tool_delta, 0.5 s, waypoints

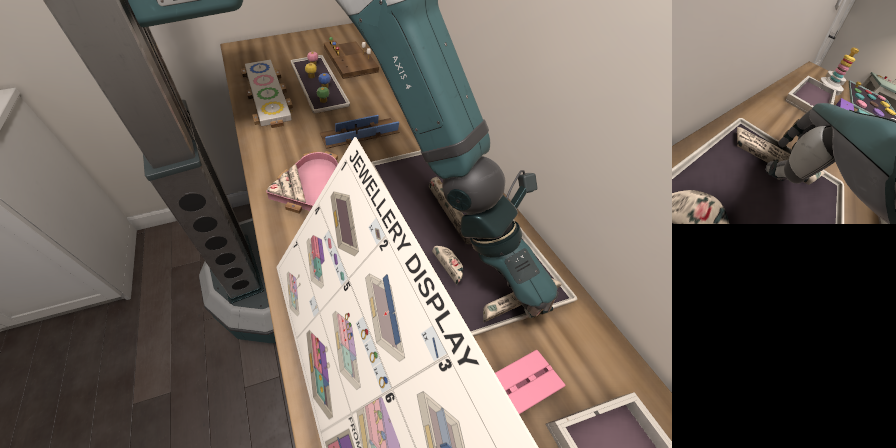R 297 503 225, 32 94 14, 38 0 -92, 17, tips 15 25 125, 15 69 125, 6 44 74. Base. Camera 1396, -2 80 60, 100 2 0

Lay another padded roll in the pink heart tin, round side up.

R498500505500500500495t500507500i500495500m500500499 B500500500
